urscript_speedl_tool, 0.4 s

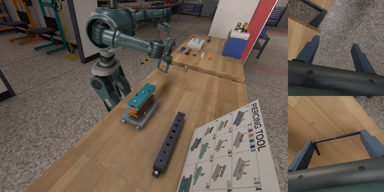R 175 495 1022, -15 98 -9, -49 0 87, 93. L 187 343 1302, 0 100 1, -98 0 21, 65. Base. Camera 549, 4 61 79, 100 -6 0

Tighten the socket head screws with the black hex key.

speedl(in_tool([0.010, -0.047, -0.050, 0.31, 0.22, -1.33]), a=5) # right
rq_move(61) # right
speedl(in_tool([0.000, 0.000, 0.000, 0.00, 0.00, 0.00]), a=5) # left
rq_move(105) # left
set_base([0.000, 0.000, 0.000])
